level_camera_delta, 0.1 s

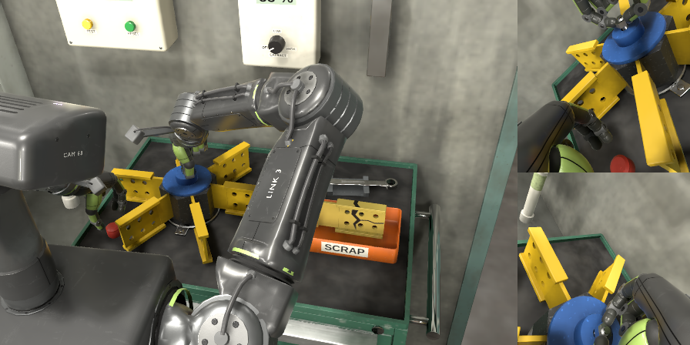R -190 693 903, 0 100 1, -30 0 96, 5, tips 18 32 107, 18 60 108, 6 45 63, -11 43 56, -22 42 51. L -351 745 835, 0 100 1, -41 1 -91, 43, tips 15 -18 125, 24 -76 125, 6 -76 125, -10 -40 66, -21 -39 59. Base. Camera 1762, -4 62 79, 100 6 0

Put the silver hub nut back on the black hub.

R500501499500546501495t500508496i502489494m500500500r500499500l500500500 L501500500500500500501t500501500i500499500m500500500r500500500l501500500 B500500500
